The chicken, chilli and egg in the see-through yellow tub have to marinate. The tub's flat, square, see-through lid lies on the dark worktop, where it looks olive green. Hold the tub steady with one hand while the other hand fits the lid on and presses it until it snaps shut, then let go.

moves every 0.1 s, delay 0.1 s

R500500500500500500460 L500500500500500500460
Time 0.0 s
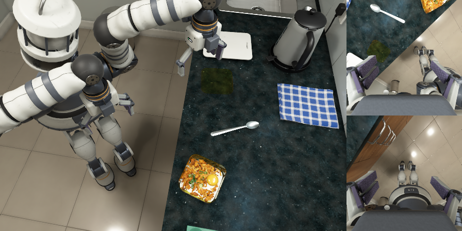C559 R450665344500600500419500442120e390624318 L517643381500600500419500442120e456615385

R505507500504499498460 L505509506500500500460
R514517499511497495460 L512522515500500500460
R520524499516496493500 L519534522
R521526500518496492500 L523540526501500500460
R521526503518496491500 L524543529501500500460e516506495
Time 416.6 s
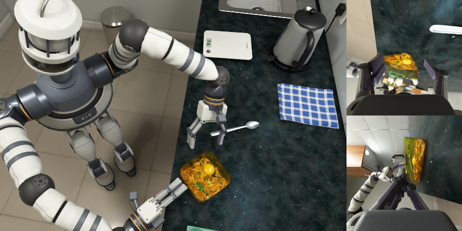C559 R503700305575500566500600500000e403679297 L527696342487583446594527519072e476621385

L515495501500491515467
L516495501500492516500
L515497499500492516500
L514501494500492515500
L512503490500491515500
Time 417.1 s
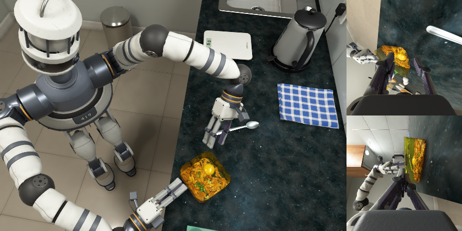C559 R503700305575500566499600500000e403679297 L535694343473578444579551533030e489628387

L512504488499491515500
L512504488499491515500
L512504488500491516500
L512504488500491516500
L512504489500491515500
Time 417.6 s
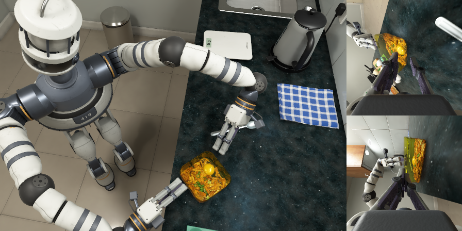C559 R503700305575500566499600500000e403679297 L541696337461569439556570544030e502640387

L505505486499492514500
L494506479499492513500
L488506478499494510500e497506489
L488505483
L493504491
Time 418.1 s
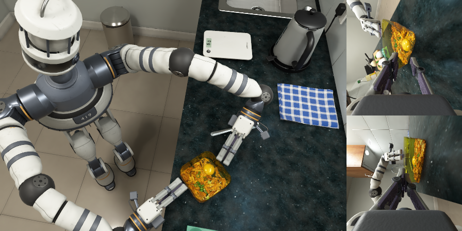C559 R503700305575500566499600500000e403680297 L541699328454560434534580549030e504647384

L496501496
L499500499
hold
hold
hold
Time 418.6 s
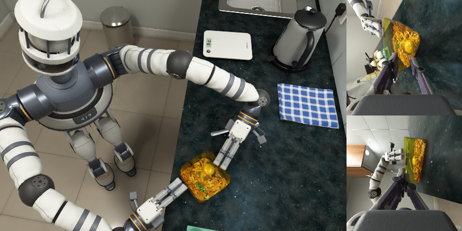C559 R503700305575500566500600500000e402679297 L539699326455559434534580549030e503646384

hold
L500500500
hold
hold
hold
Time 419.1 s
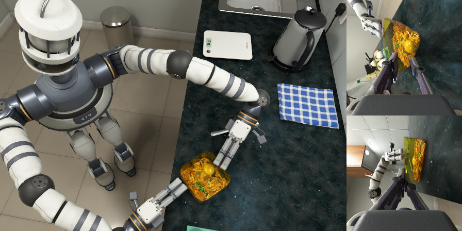C559 R503700305575500566500600500000e402679297 L539699326455559433534580549030e503646384

hold
hold
hold
hold
hold
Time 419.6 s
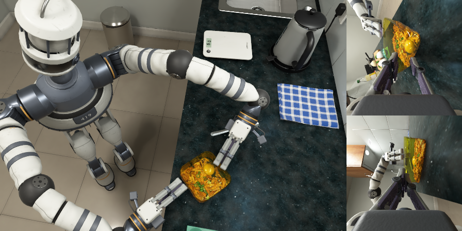C559 R503700305575500566500600500000e402679297 L539699326455559434534580549030e503646384

hold
hold
hold
hold
hold
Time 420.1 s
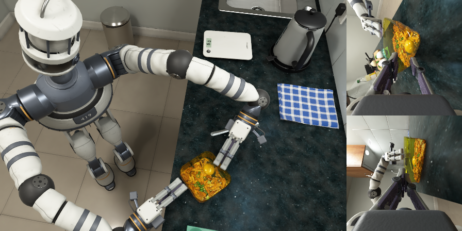C559 R503700305575500566500600500000e402679297 L539699326455559434534580549030e503646384

hold
hold
hold
hold
hold
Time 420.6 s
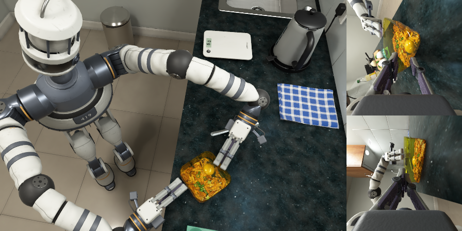C559 R503700305575500566500600500000e402679297 L539699326455559434534580549030e503646384

hold
hold
hold
hold
hold
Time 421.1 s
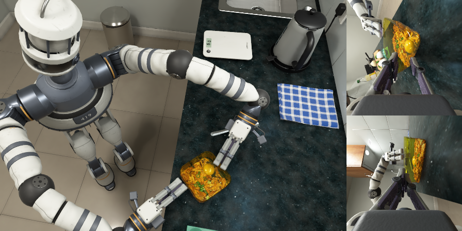C559 R503700305575500566500600500000e402679297 L539699326455559434534580549030e503646384

hold
hold
hold
hold
hold
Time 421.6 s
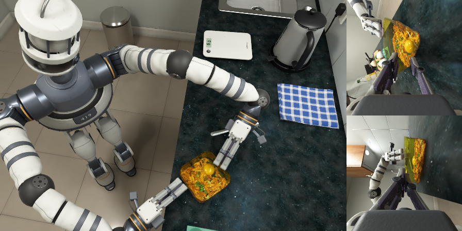C559 R503700305575500566500600500000e402679297 L539699326455559434534580549030e503646384

hold
hold
hold
hold
hold
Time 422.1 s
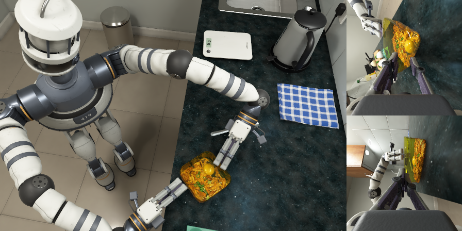C559 R503700305575500566500600500000e402679297 L539699326455559434534580549030e503646384

hold
hold
hold
hold
hold
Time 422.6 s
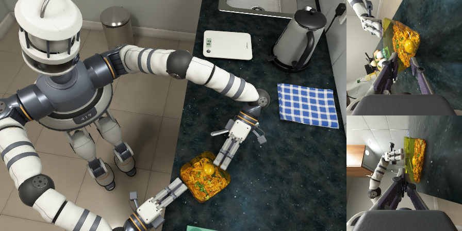C559 R503700305575500566500600500000e402679297 L539699326455559434534580549030e503646384

hold
hold
hold
hold
hold
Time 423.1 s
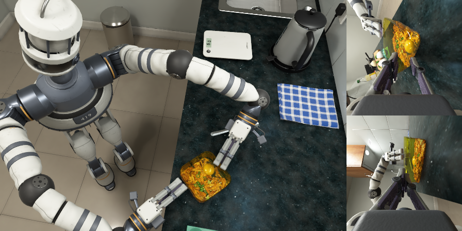C559 R503700305575500566500600500000e402679297 L539699326455559434534580549030e503646384

hold
hold
hold
hold
hold
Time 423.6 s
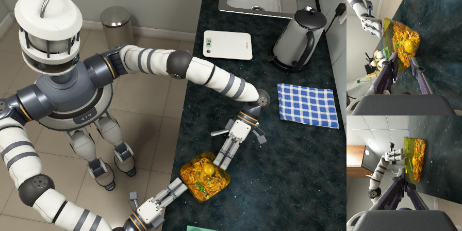C559 R503700305575500566500600500000e402679297 L539699326455559434534580549030e503646384

hold
hold
hold
hold
hold
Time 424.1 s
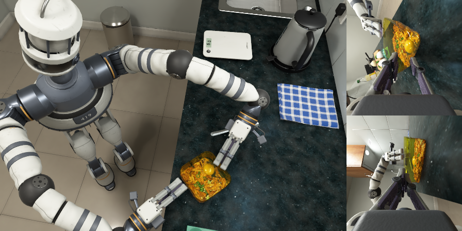C559 R503700305575500566500600500000e402679297 L539699326455559434534580549030e503646384

hold
hold
hold
hold
hold
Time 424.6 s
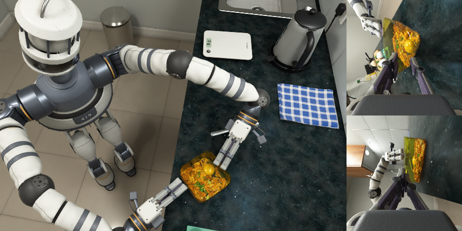C559 R503700305575500566500600500000e402679297 L539699326455559434534580549030e503646384

hold
hold
hold
hold
hold
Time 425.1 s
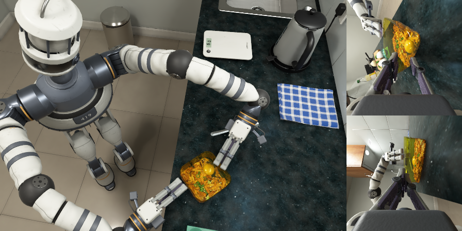C559 R503700305575500566500600500000e402679297 L539699326455559434534580549030e503646384

hold
hold
hold
R502500501 L498500499
R504500502 L497501498
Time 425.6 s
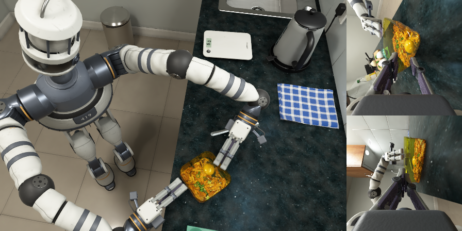C559 R503700305575500566500600500000e403680297 L539699326455559434534580549030e503646384

R505500503 L496501497
R505500503 L496500497
R504500503 L495500497
R504500504 L494500496
R505500505 L494500495
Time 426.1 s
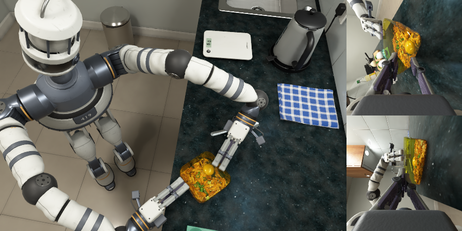C559 R504700306575500566499600500000e404680298 L538700326455560434534580549031e502645383

R506500506 L493500495
hold
hold
hold
hold
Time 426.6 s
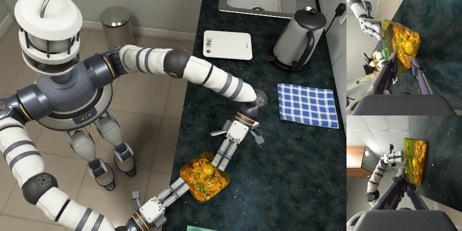C559 R505700305575500566499600500000e404680298 L537699326456561434535579550032e501644383

hold
hold
hold
hold
hold
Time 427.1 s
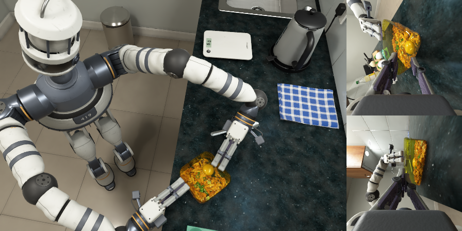C559 R505700305575500566499600500000e404680298 L537699326456561434535579550032e501644383

hold
hold
hold
hold
hold
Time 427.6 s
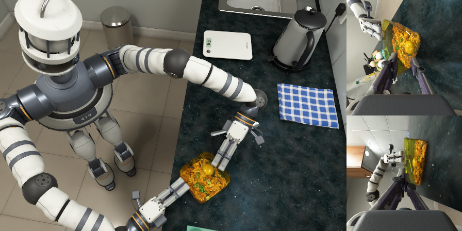C559 R505700305575500566499600500000e404680298 L537699326456561434535579550032e501644383

hold
hold
hold
hold
hold
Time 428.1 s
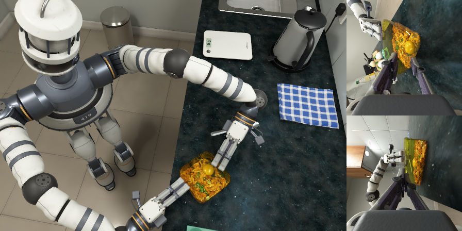C559 R505700305575500566499600500000e404680298 L537699326456561434535579550032e501644383

hold
R506500508 L493502494499501502492
R507500509 L492503493
R507501510 L491504492
L490505492
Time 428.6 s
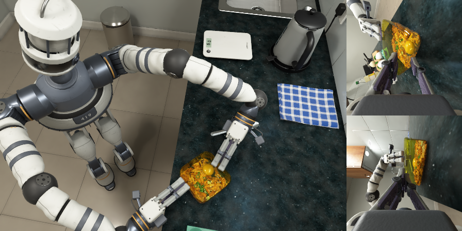C559 R505699305575500566500600500000e404680298 L538700326457562435536579551030e501644383

R507501510 L490506492
R508501510500499500500 L490507492
L490508492
L490508491498501504504
hold
